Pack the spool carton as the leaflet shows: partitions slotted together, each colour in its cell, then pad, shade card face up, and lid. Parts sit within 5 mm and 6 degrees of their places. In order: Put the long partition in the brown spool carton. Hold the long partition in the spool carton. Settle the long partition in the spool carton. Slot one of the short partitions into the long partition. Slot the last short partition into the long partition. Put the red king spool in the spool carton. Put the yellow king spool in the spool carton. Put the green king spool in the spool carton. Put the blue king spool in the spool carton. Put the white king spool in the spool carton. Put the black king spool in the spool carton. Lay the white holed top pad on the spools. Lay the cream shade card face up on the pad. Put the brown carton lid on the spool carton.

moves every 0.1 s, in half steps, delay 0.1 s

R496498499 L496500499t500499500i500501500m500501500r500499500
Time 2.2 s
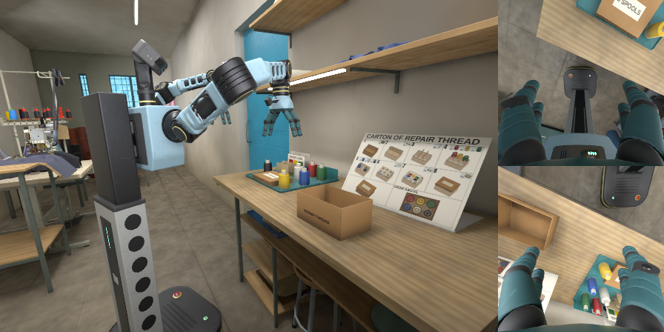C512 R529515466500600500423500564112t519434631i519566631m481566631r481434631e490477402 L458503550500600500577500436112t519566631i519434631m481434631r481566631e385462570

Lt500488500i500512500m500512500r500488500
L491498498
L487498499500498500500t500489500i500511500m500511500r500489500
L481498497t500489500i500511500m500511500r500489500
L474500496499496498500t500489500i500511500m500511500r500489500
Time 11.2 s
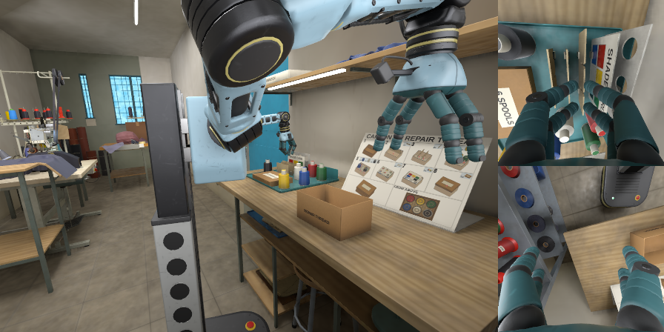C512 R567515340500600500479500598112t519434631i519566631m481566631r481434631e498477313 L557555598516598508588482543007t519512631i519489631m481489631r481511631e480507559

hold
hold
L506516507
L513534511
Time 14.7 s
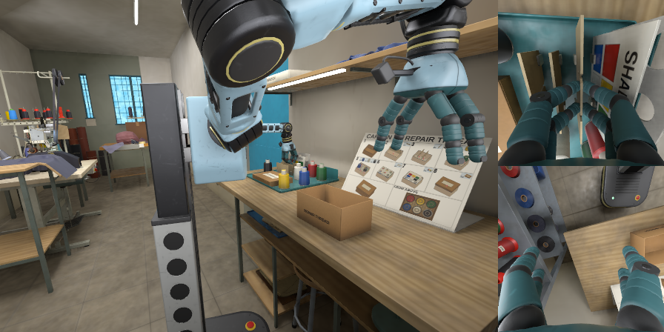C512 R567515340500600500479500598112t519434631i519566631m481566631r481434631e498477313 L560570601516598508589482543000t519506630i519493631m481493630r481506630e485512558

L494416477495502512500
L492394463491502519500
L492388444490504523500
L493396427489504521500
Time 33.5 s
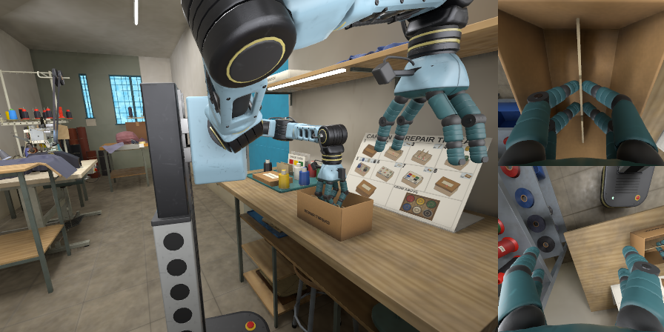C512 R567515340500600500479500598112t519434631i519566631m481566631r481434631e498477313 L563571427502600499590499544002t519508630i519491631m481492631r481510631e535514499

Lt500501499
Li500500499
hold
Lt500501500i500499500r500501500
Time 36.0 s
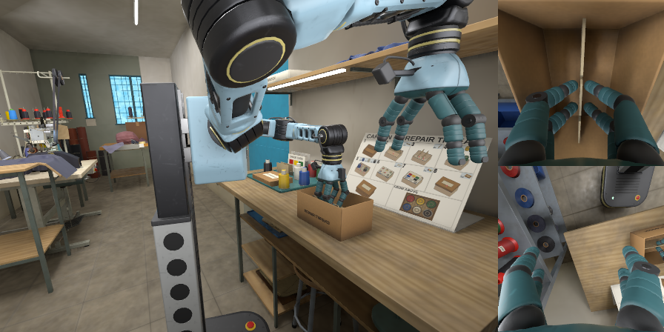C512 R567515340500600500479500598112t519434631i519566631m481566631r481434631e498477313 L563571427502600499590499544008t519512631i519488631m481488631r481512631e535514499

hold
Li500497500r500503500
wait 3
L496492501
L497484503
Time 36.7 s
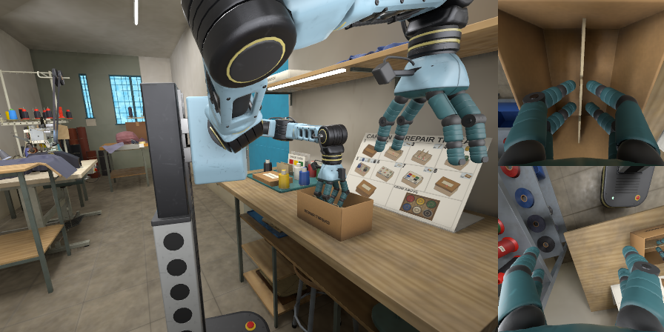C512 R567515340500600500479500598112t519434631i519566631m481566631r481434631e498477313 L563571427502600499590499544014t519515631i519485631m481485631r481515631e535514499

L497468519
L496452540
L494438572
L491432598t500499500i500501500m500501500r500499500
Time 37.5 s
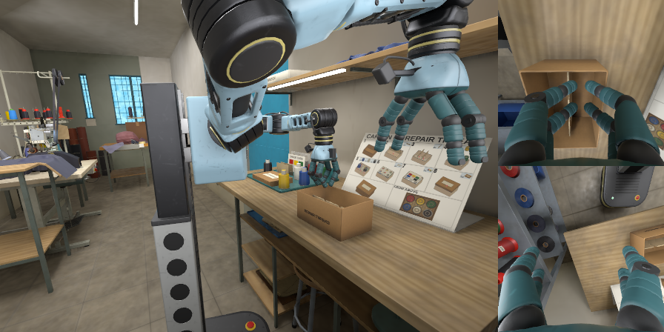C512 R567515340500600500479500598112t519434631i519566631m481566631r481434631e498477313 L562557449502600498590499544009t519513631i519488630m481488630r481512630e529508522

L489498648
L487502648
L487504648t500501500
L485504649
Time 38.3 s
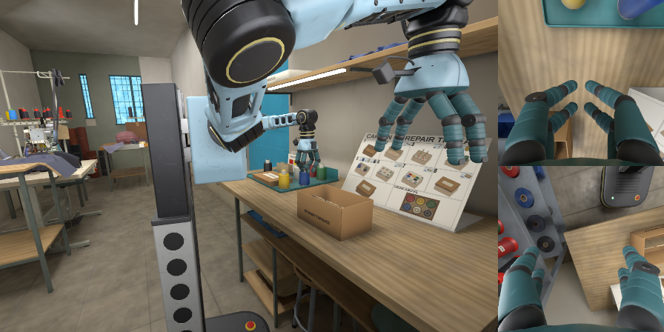C512 R567515340500600500479500598112t519434631i519566631m481566631r481434631e498477313 L560557494502600498590499544010t519513631i519487631m481487631r481513631e505508549

L487504648
L487504648
L487504648501500502500
L487502648
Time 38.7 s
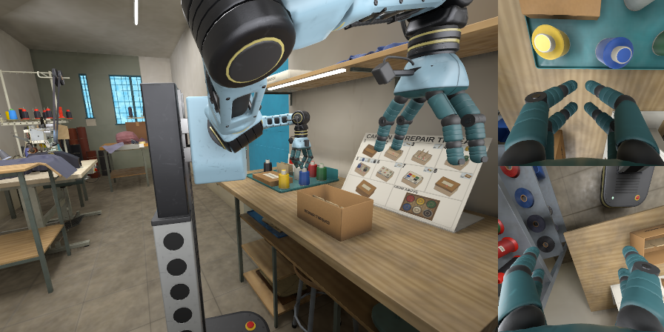C512 R567515340500600500479500598112t519434631i519566631m481566631r481434631e498477313 L558558519501600499590500544010t519513631i519487631m481487631r481513631e491508556

L487502648
L487502648
L489504646
L488504642
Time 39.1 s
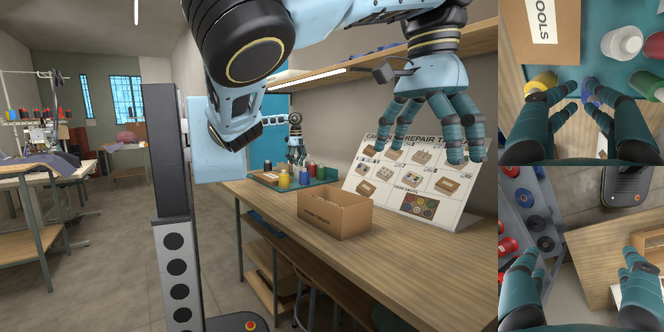C512 R567515340500600500479500598112t519434631i519566631m481566631r481434631e498477313 L556558546500600498590501544010t519513631i519487631m481487631r481513631e480507559

L488506635
L488510627
L490512618504500501500
L492516610e516498498
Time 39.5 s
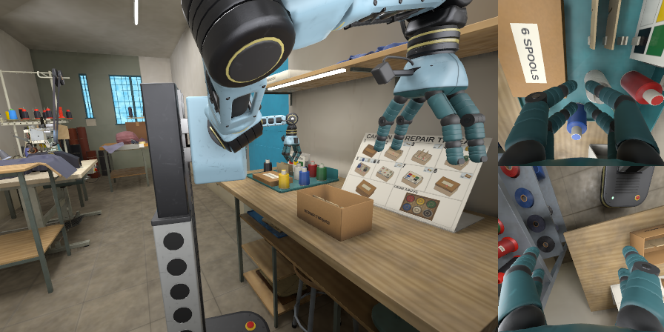C512 R567515340500600500479500598112t519434631i519566631m481566631r481434631e498477313 L555559566500600498590501544010t519513631i519487631m481487631r481513631e479507560

L494518601
L494520595
L492522589
L493522583
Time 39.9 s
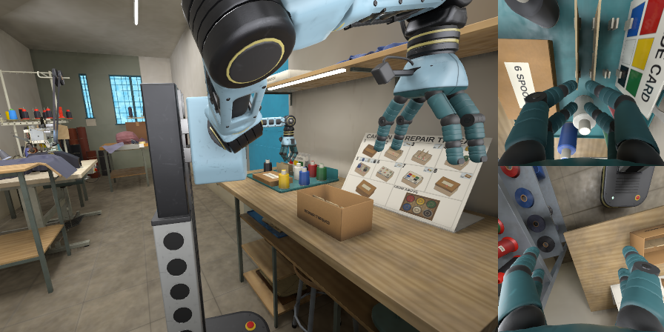C512 R567515340500600500479500598112t519434631i519566631m481566631r481434631e498478313 L554563585499600498590501544010t519513631i519487631m481487631r481513631e483507559

L495520567
L497514550
L499508527
hold
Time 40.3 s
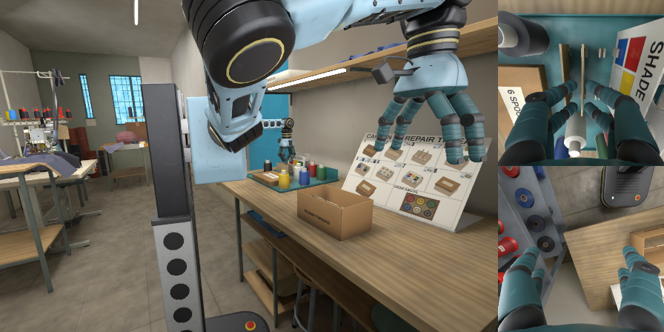C512 R567515340500600500479500598112t519434631i519566631m481566631r481434631e498478313 L553566597499600499590501544010t519513631i519487631m481487631r481513631e488508557

L499500502
hold
hold
hold
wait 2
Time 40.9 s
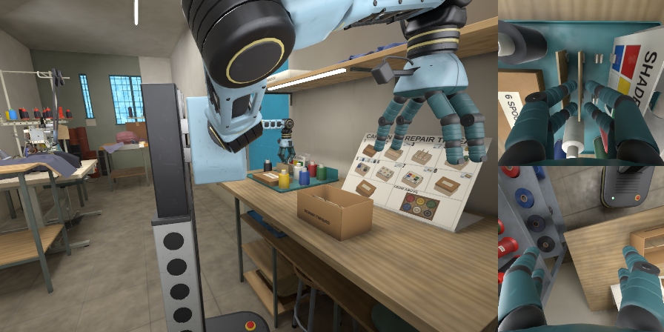C512 R567515340500600500479500598112t519434631i519566631m481566631r481434631e498478313 L553566597500600500590501544010t519513631i519487631m481487631r481513631e488508557

L499498496
hold
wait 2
L495506497
L493512498
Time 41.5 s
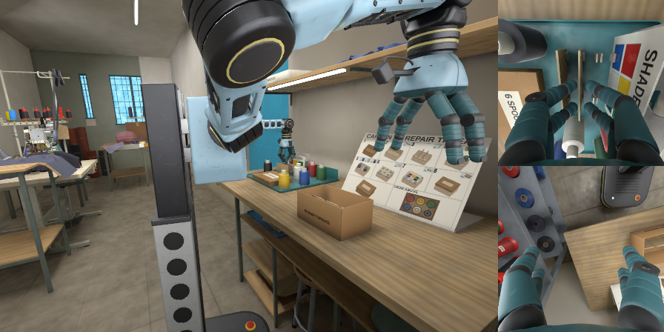C512 R567515340500600500479500598112t519434631i519566631m481566631r481434631e498478313 L553566597500600500590501544010t519513631i519487631m481487631r481513631e488508557

L493522498
L495526497
L498524499
L498518499
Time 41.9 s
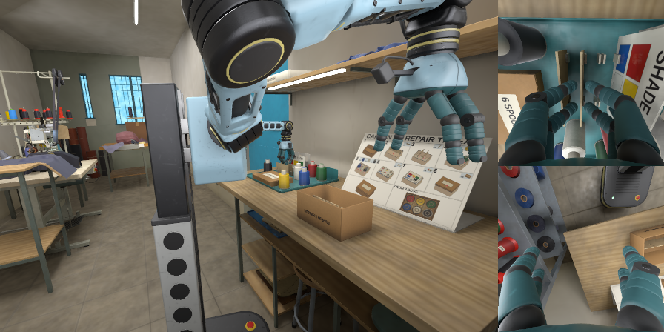C512 R567515340500600500479500598112t519434631i519566631m481566631r481434631e498478313 L553570597500600500590501544010t519513631i519487631m481487631r481513631e488510557

hold
L498504499
hold
Lt500495500i500505500m500505500r500495500
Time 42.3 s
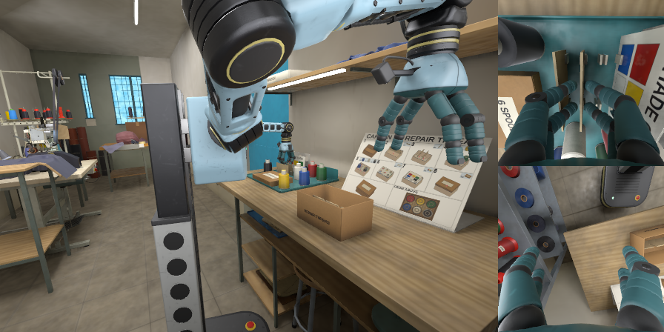C512 R567515340500600500479500598112t519434631i519566631m481566631r481434631e498478313 L553572597500600500590501544010t519513631i519487631m481487631r481513631e488510557

hold
Lt500495500i500506500m500505500r500495500
Lt500494500i500506500m500505500r500495500
Lt500496498i500505498m500505498r500495498
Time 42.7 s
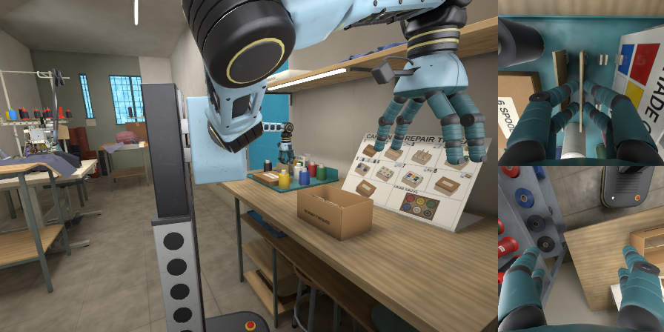C512 R567515340500600500479500598112t519434631i519566631m481566631r481434631e498478313 L553572597500600500590501544000t519509632i519492632m481492631r481509632e488510557

Lt500491495i500514493m500514493r500485493
Lt500485491i500522486m500522486r500477486
Lt500484491i500524485m500524485r500476485
L498496499m500523486
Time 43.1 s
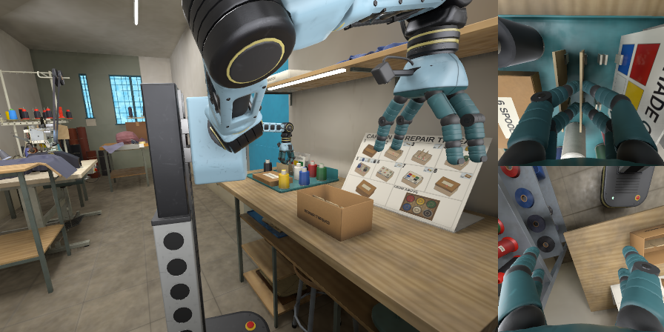C512 R567515340500600500479500598112t519434631i519566631m481566631r481434631e498478313 L553572597500600500590501544000t519507630i519494631m481494630r481507631e488510557

L498490499
L498482499
L498466494
L498446486500502500500
L500420469500506500500
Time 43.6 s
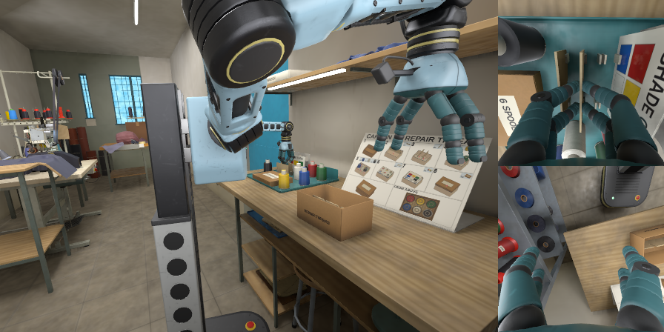C512 R567515340500600500479500598112t519434631i519566631m481566631r481434631e498478313 L553568597500600500590500544000t519507630i519494631m481494630r481507631e487509558

L501402448500512500500
L503394427500516500500
L504400412500520500500
L506420397498522501500
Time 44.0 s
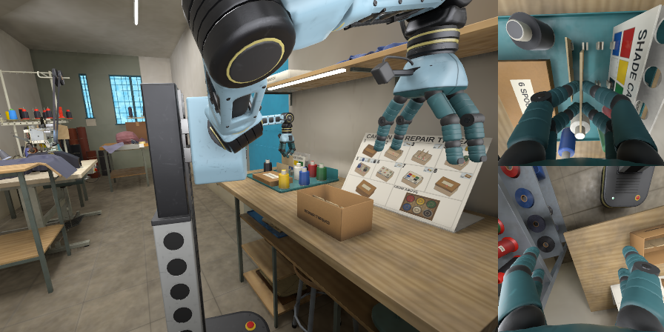C512 R567515340500600500479500598112t519434631i519566631m481566631r481434631e498478313 L553555590500600500592500539000t519507630i519494631m481494630r481507631e483506559

L504442383498524501500
L507468370498528501500
L506484360498530501500
L507494353498532501500e505498497
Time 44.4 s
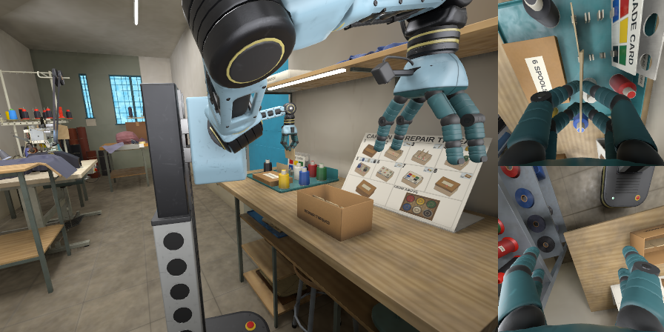C512 R567515340500600500479500598112t519434631i519566631m481566631r481434631e498478313 L554544569501600501597499524000t519507630i519494631m481494630r481507631e479504559

L506498351496532501500e515496496
L506498350496532501500e523494494
L506500351496532501500
L506498350498532501500
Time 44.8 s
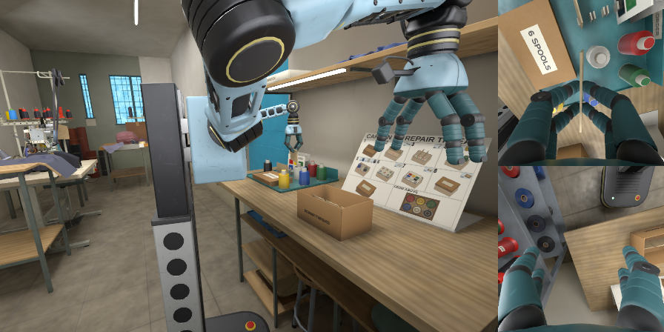C512 R567515340500600500479500598112t519434631i519566631m481566631r481434631e498478313 L556543545501600501600499507000t519507630i519494631m481494630r481507631e482503559

L506498351498532501500
L506498350498532501500
L506500350496532501500
L506502350496532501500
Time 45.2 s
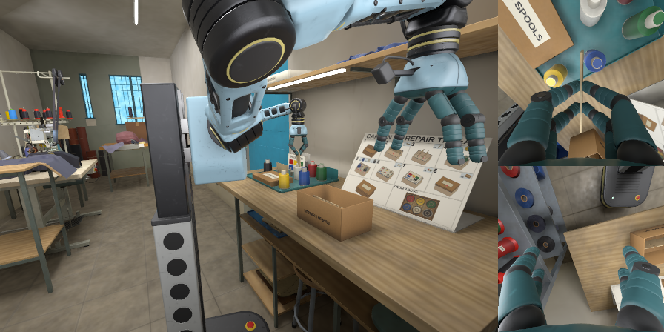C512 R567515340500600500479500598112t519434631i519566631m481566631r481434631e498478313 L557543521501600501599500489000t519507630i519494631m481494630r481507631e492503556

L504502352498532501500
L504502352498532501500
L504502352498534501500t500486493e590492441
L504504350498534501500e593494430
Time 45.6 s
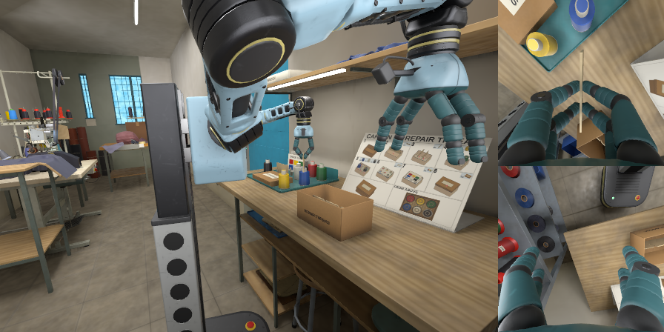C512 R567515340500600500479500598112t519434631i519566631m481566631r481434631e498478313 L558544499500600501596500473000t519507630i519494631m481494630r481507631e503503550

L504504350498534501500e589492423
L504502352498534501500
L504502352498534501500
L504502352498534499500
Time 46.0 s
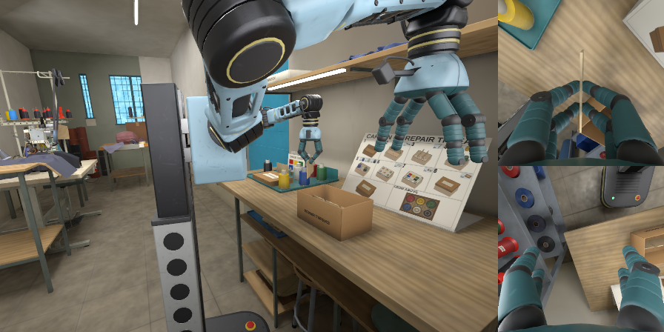C512 R567515340500600500479500598112t519434631i519566631m481566631r481434631e498478313 L559544472499600501588501453000t519507630i519494631m481494630r481507631e522502534

L502502352498532499500
L502502352498532499500
L502502359498532499500
L502502384498528499500
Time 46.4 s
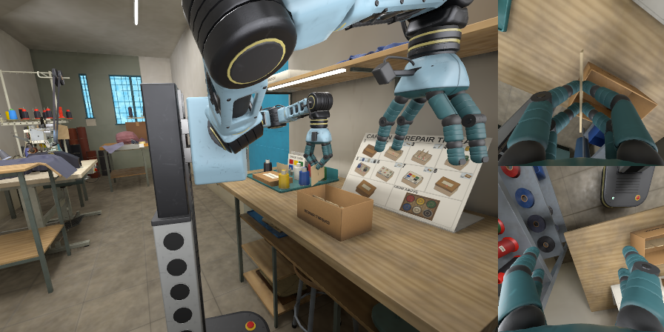C512 R567515340500600500479500598112t519434631i519566631m481566631r481434631e498478313 L560545448499600501578501437000t519507630i519494631m481494630r481507631e532501514

L500502413498520499500
L499500451
hold
L498500494498502499500
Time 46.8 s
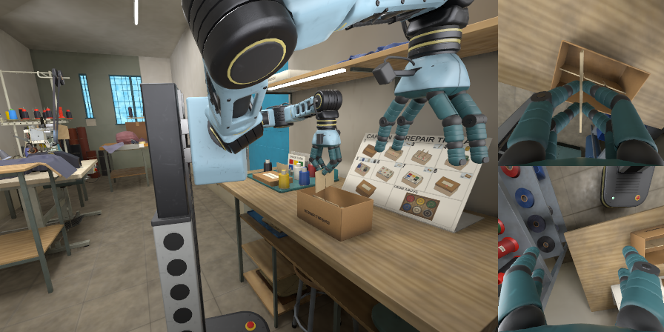C512 R567515340500600500479500598112t519434631i519566631m481566631r481434631e498478313 L560545434499600501571501429000t519507630i519494631m481494630r481507631e535500505

hold
hold
hold
hold
hold
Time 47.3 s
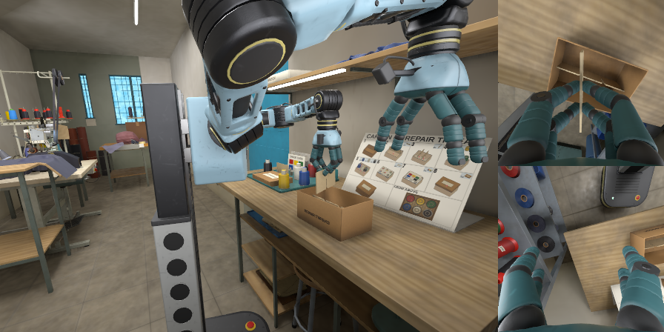C512 R567515340500600500479500598112t519434631i519566631m481566631r481434631e498478313 L560545433500600500570500429000t519507630i519494631m481494630r481507631e535501505

L497498503
L497498505
hold
hold
hold
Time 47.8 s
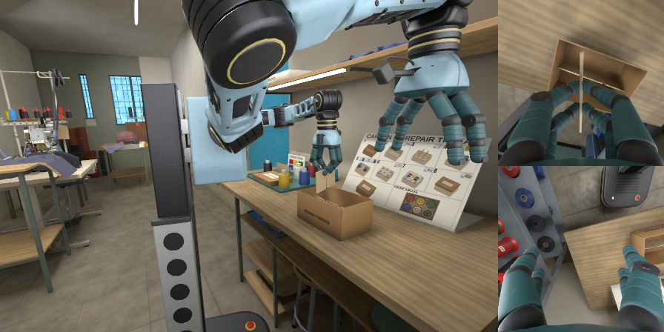C512 R567515340500600500479500598112t519434631i519566631m481566631r481434631e498478313 L560545434500600500570500429000t519507630i519494631m481494630r481507631e535501505

L496500501
L496500501502500501500
L496502499505500505500
L496504499505500505500
L496514499505500505500
L496522501502502501500
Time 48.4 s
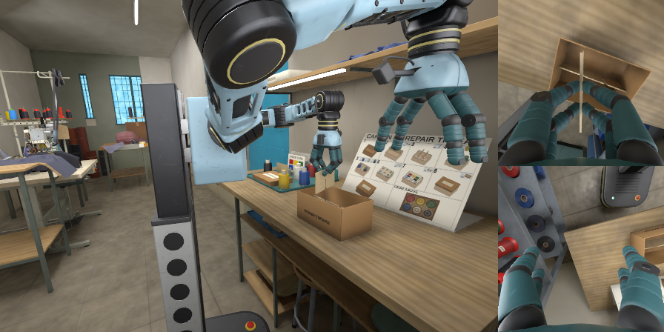C512 R567515340500600500479500598112t519434631i519566631m481566631r481434631e498478313 L560546433497600503570504429000t519507630i519494631m481494630r481507631e535501503

L497526503502510501500
L499526502500520500500
L499524502500532500500
L498522501500540500500
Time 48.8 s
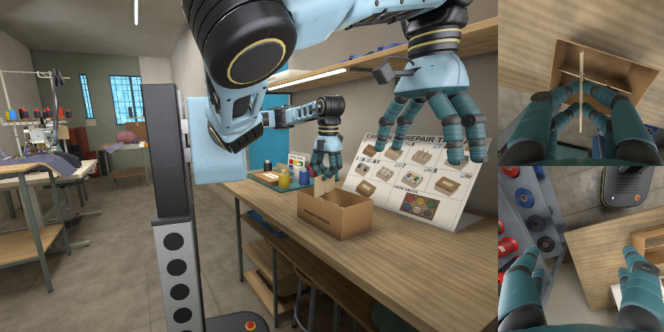C512 R567515340500600500479500598112t519434631i519566631m481566631r481434631e498478313 L560550433497600504565505424000t519507630i519494631m481494630r481507631e535502503

L496522501500540500500
L496524501499536498500
L497530503499524498500
L499534502
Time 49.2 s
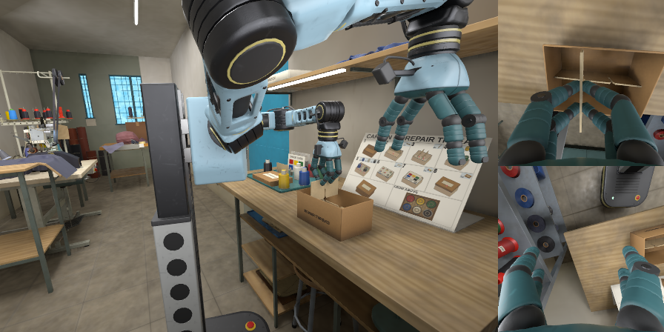C512 R567515340500600500479500598112t519434631i519566631m481566631r481434631e498478313 L560554433498600505547505412000t519507630i519494631m481494630r481507631e535504503

L499538502
L498538501
L496538501
L496536501
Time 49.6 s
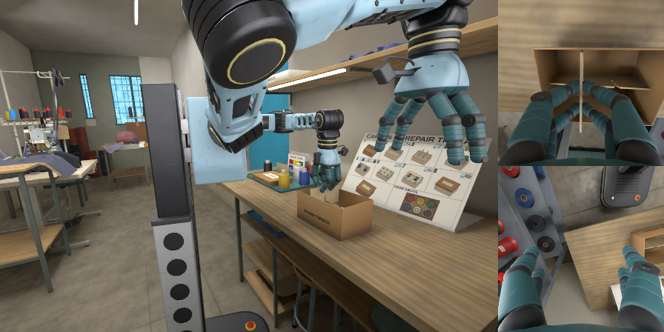C512 R567515340500600500479500598112t519434631i519566631m481566631r481434631e498478313 L560561433498600505544505410000t519507630i519494631m481494630r481507631e535507503

L497534503
L497534503
L499534502
L498532501
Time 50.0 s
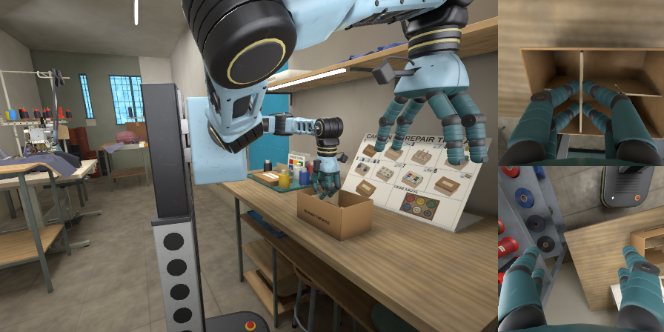C512 R567515340500600500479500598112t519434631i519566631m481566631r481434631e498478313 L560567433498600505544505411000t519507630i519494631m481494630r481507631e535510503

L498528501
L498524501t500487494m500523486
L499518502
L499512502t500490496i500518490m500518490r500482490
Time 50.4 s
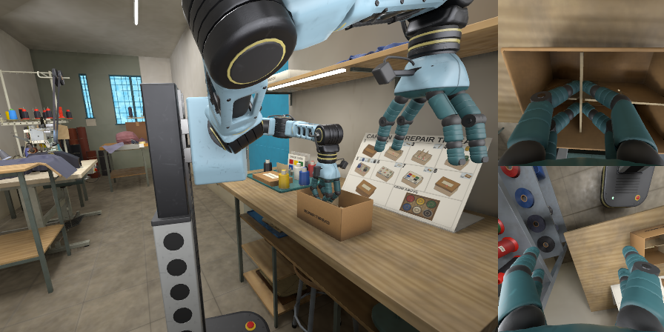C512 R567515340500600500479500598112t519434631i519566631m481566631r481434631e498478313 L560572433498600505544505411000t519507630i519494631m481494630r481507631e535512503

Lt500496498i500506497m500506497r500493497
Lt500501500i500499500m500499500r500501500
Lt500503500i500497500m500497500r500503500
Lt500505500i500495500m500495500r500505500
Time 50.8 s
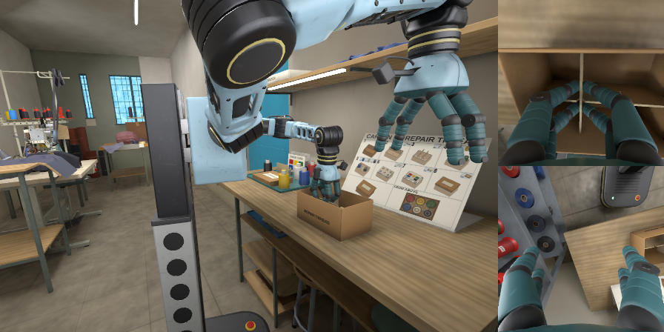C512 R567515340500600500479500598112t519434631i519566631m481566631r481434631e498478313 L560572433498600504544505411001t519509631i519492631m481492631r481509631e535512503

Lt500509500i500490500m500491500r500509500
Lt500507500
L496498501i500494500
Li500498500m500498500r500502500
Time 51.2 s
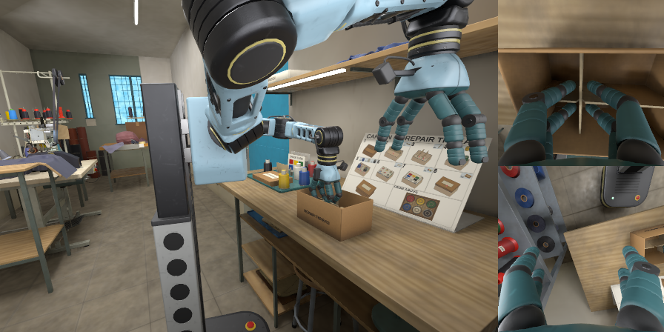C512 R567515340500600500479500598112t519434631i519566631m481566631r481434631e498478313 L560572433498600505544505411017t519516631i519484631m481484631r481516631e535512503

hold
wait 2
L498480501
L499460502t500496500i500504500m500504500r500496500
L499430511500498500500t500497499i500506498m500506498r500494498
